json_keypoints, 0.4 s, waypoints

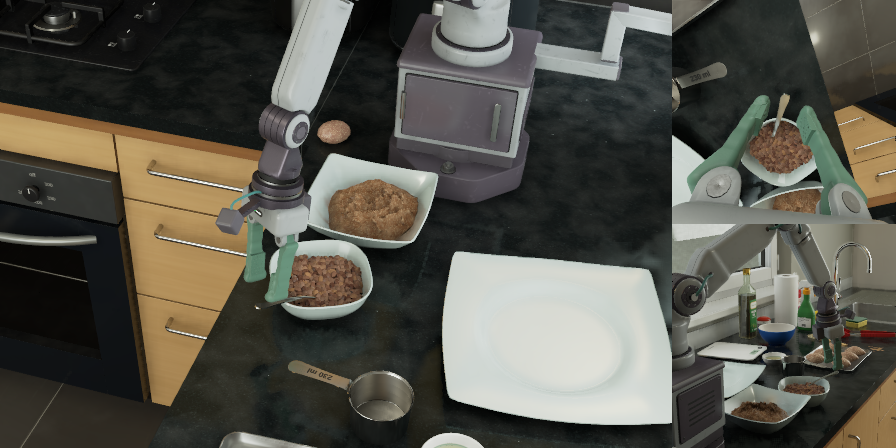R 483 -172 104, 21 -5 -98, -62 -78 -9, 36. Camera 1384 156 986, -75 -20 -64, -27 96 2
{"arm": {"points": [457.4, -165.6, 221.5, 500.5, -149.6, 107.1, 465.7, -193.8, 101.8]}}

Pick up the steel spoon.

{"arm": {"points": [464.1, -168.5, 187.1, 506.7, -151.3, 72.7, 471.8, -195.3, 67.0]}}
